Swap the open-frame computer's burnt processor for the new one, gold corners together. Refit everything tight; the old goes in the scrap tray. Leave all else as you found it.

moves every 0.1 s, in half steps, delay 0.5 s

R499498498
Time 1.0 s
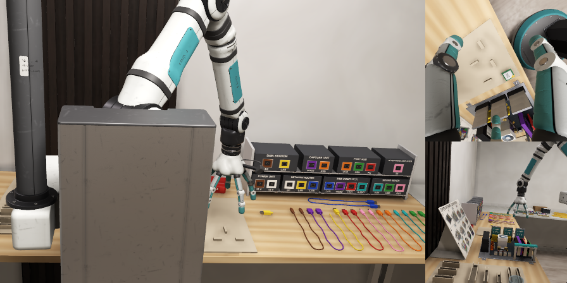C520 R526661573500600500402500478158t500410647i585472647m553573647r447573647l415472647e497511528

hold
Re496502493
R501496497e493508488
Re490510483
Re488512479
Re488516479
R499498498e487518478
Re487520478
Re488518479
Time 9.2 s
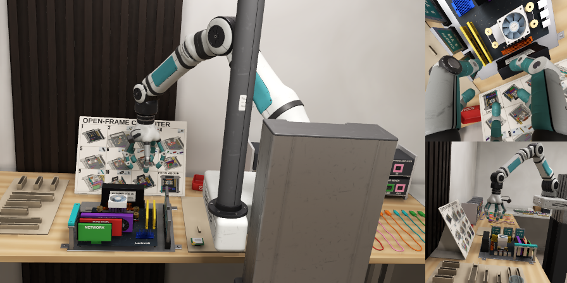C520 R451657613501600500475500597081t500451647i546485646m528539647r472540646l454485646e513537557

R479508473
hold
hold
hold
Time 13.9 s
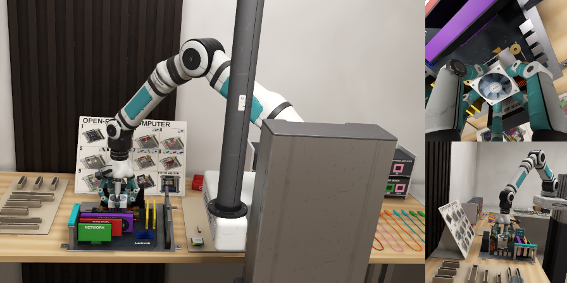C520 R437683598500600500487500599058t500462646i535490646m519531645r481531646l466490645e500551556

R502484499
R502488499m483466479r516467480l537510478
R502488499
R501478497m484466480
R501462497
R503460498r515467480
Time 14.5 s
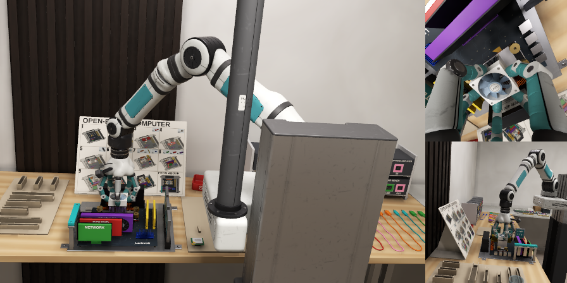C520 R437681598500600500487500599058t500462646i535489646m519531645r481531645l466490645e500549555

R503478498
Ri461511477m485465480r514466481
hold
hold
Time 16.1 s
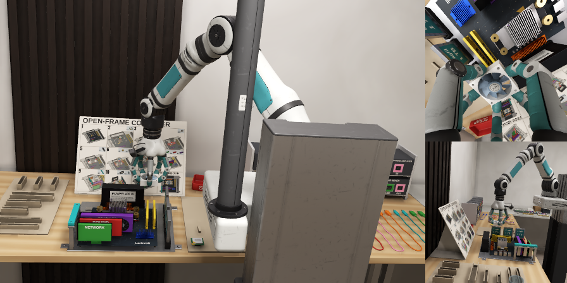C520 R466666612500600500487500599058t500461646i535489646m520530645r480530645l466489645e519534559

R593498548
R594500545
R591506544
R585516543m490465482r510466482
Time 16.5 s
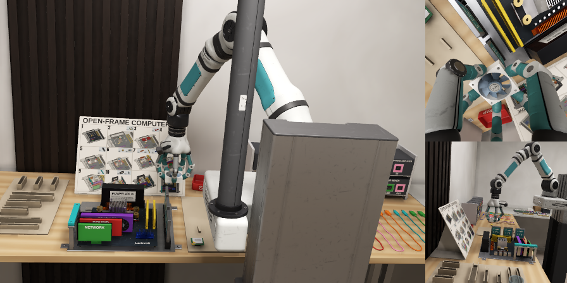C520 R486666622499600500487500599058t500461646i535489646m520530645r480530645l466489645e528531564

R563546533
R539574519
R517588506
R507590500
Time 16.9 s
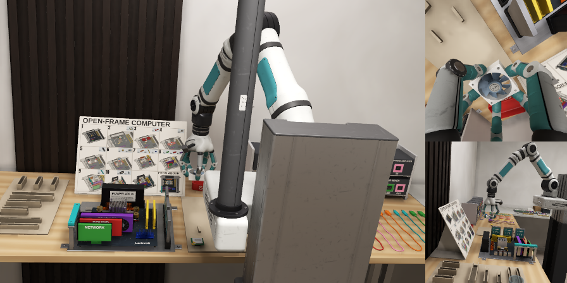C520 R506667633499600499487501599058t500461646i535489646m520530645r480530645l466489645e537531569

R503582498500500500500i460512475m490465482r509466483l538511477
R502568499
R501544497
R501522497m491465483
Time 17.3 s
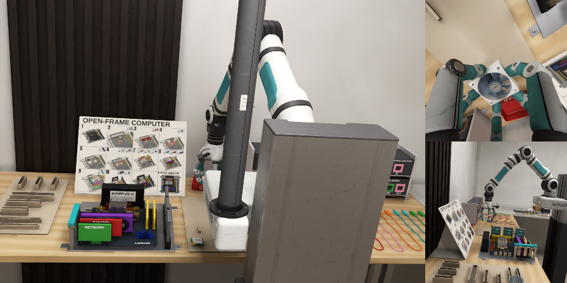C520 R515681638500600499487501599058t500461646i535489646m520530645r480530645l466489645e539540578

R501510497
R502508499
Rm492465483r508466483
R503500498
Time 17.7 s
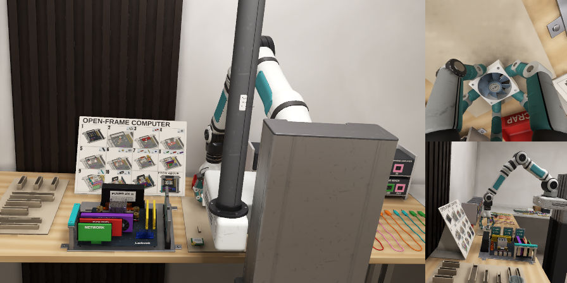C520 R516697638500600499487501599058t500461646i535489646m520530645r480530645l466489645e536550584

hold
hold
Rt500524490i468509483m490473488r509474488l530509485
Rt500509497i488503496m497491497r503491497l511503496
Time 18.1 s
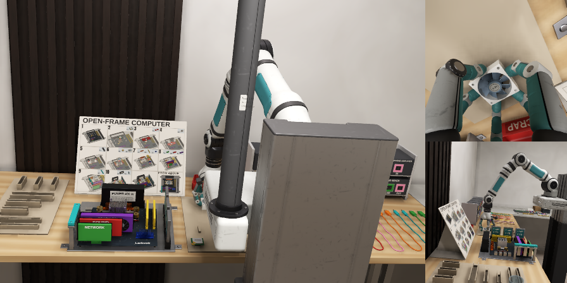C520 R515699638500600499487501599058t500461646i535489646m520530645r480530645l466489645e536551585

Rt500499500i500500501m500500501r500500501l500500501
Ri501500500m501500500r499500500l499500500
Rm501500500r499500500
Rt500500499i500500499m501500499r499500499l500500499
Rt500498500i502500500m502502500r498502500l498499500
Rt500494500i507498500m506506500r494506500l492497500
Rt500489500i512496500m509510500r491510500l488496500
Rt500488500i512496500m509510501r491511501l487496501
Rt500489500i512496500m508510501r492510501l488496501
Rt500490500i511496500m507509500r493509500l489496500
Rt500490500i511496500m507509500r493509500l489496500
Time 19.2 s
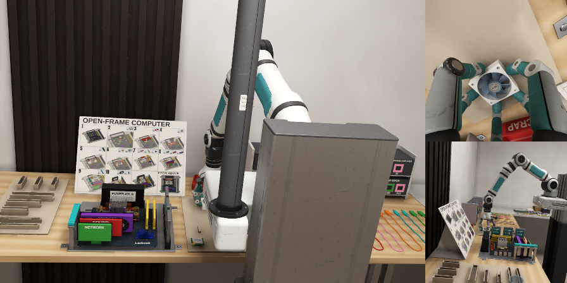C520 R516699638500600499487501599064t500457646i538488646m521532646r479532646l463488646e536551585

Rt500489500i511496500m507510500r493509500l489496500
Rt500490500i510497500m507509500r493509500l489497500
Rt500494500
hold
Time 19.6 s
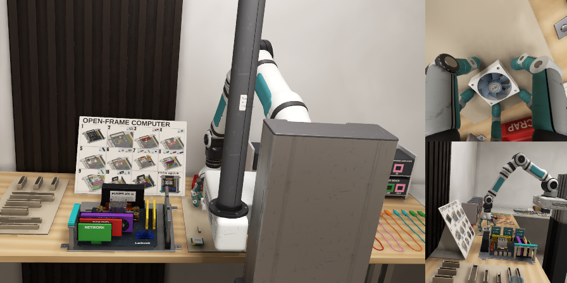C520 R516699637500600499487501599091t500445646i550484646m531543647r469543647l450484647e536551585

hold
hold
hold
hold
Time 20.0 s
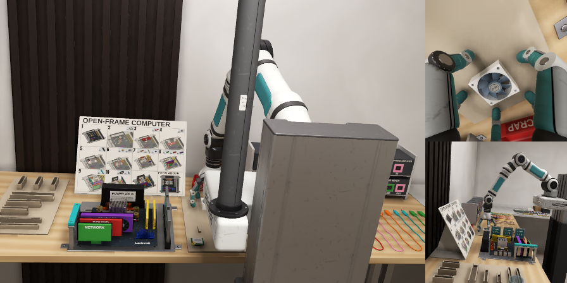C520 R516699637500600499487501599118t500432647i563480647m539554647r461554647l437479647e536551585

hold
R502496499
R502480499
R502464499502500499500
R502448499
R501440497500496500500
R502430499500478500500
R501420497500456500500
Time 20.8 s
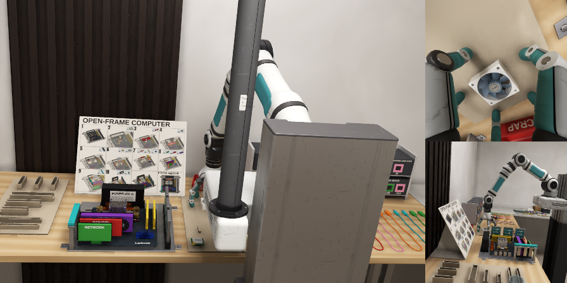C520 R516698637500600499487501599124t500430647i566479647m541557647r459557646l433479647e536550584

R490404492500448500500
R474400483500446500500
R439422466500446500500
R406450446499446498500
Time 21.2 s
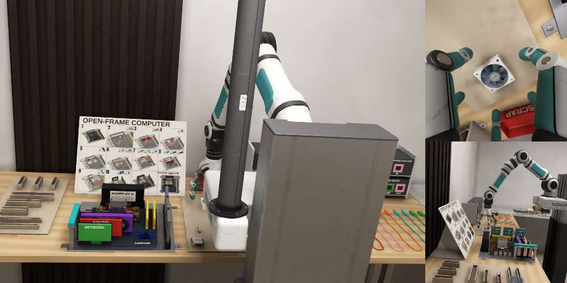C520 R516687637500600500483500599124t500430647i566479647m541557647r459557646l433479647e538542579

R380474434499446498500
R369488426499448503500
R367494423502448508500
R369492424506446515500
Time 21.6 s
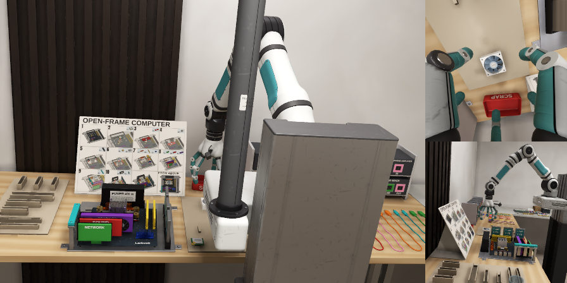C520 R511667635500600501447499585124t500430647i566479647m541557647r459557646l433479647e538530568

R376492427511446526500
R389494433511450535500
R414494448507458535500
R438496465503466533500
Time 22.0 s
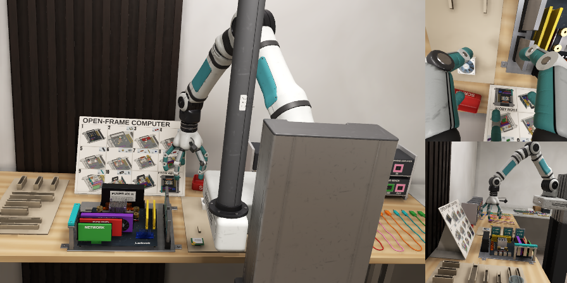C520 R488663623500600500421500561124t500430647i566479647m541557647r459557646l433479647e530529562

R449498472503470533500
R454498473500472532500
R461498477498472532500
R466498481498472532500
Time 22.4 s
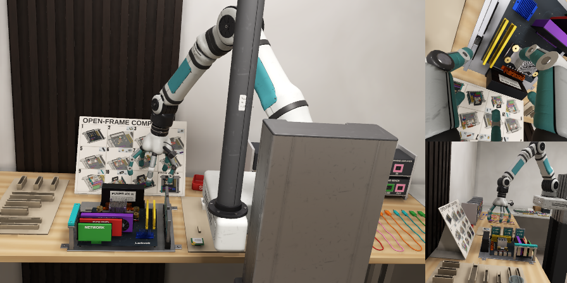C520 R457661606480598505404479520124t500430647i566479647m541557647r459557646l433479647e522528553

R468498484498472532500
R464498482494464534500
R457498479489454537500
R458498480489448532500
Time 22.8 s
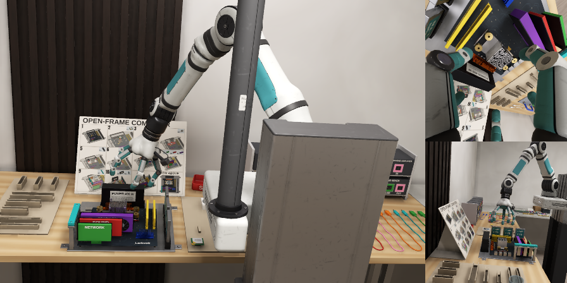C520 R444661600458591498409458498124t500430647i566479647m541557647r459557646l433479647e521529554

R464498482490448522500
R479498487494462513500
R494498494
R502496496498496501500
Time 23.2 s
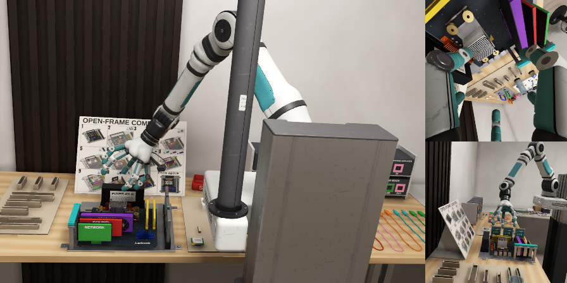C520 R435661595440578482425438478124t500430647i566479647m541557647r459557646l433479647e518535560

R503496498
hold
hold
hold
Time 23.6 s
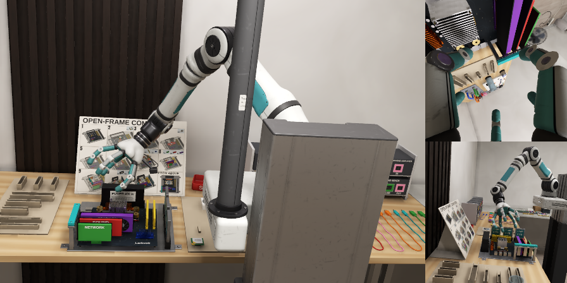C520 R428660591439568458444426462124t500430647i567479647m541557647r459557646l433479647e514544566

Rt500499500i502499500m501501500r499501500l499499500
Rt500490499i510496499m506509499r494509499l490496499
Rt500473494i526491494m516522494r484522494l474491494
Rt500461485i538488486m523532486r477532486l462488486
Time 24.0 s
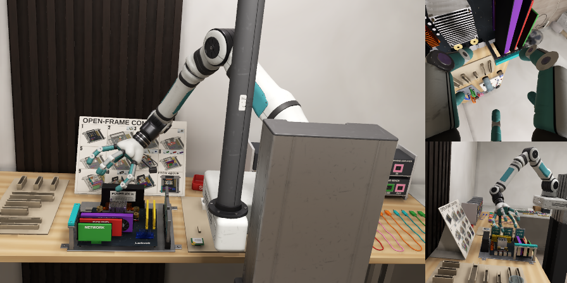C520 R428660591439567458445426462124t500430647i567479647m541557647r459557646l433479647e514544566

Rt500465482i536489483m522530483r478530483l464489483
Ri523493486m514520486l477493486
hold
Rt500492493r498503497
Rt500498497
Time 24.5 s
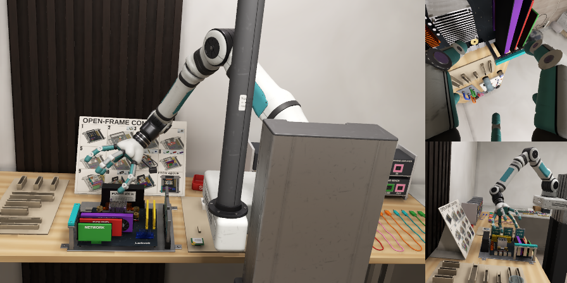C520 R428660591439567458445426462158t500404641i590471642m555576642r445576642l410471642e514544566

R502510499m501501499
R502546499501500502500
R500574500
R500568500
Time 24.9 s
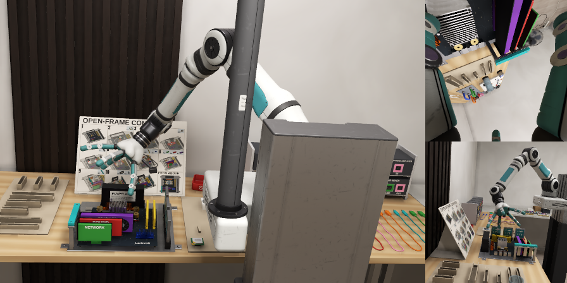C520 R428660591439567458445426462158t500384628i611464630m568595630r431595629l388464629e514544566

R506542499
R517516497
R524502497
R531498498500502500500
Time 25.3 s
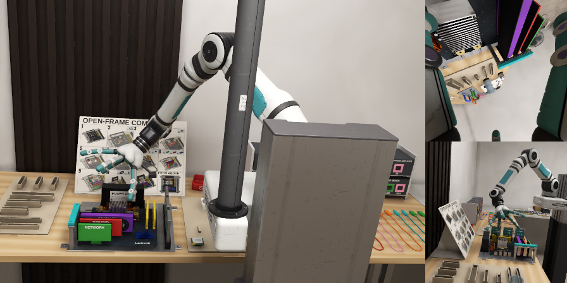C520 R428667591439567458445426461158t500384627i611464630m569595629r431595629l387464628e513547568

R536500495t500496497
R541500490t500492494
R540500486t500487491
R532504488t500482487
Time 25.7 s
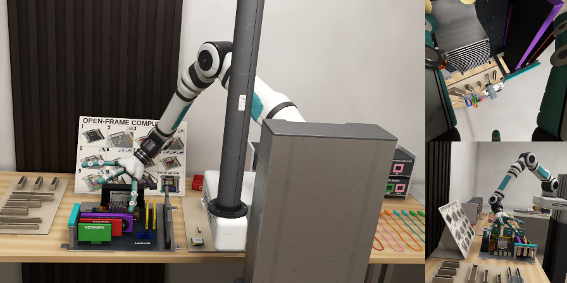C520 R430675592439567458446426461158t500387629i611464630m569596629r431595629l387464628e511553571

R522504494t500478483
R512504500t500476481
R503500501t500483485
R498498489t500497497
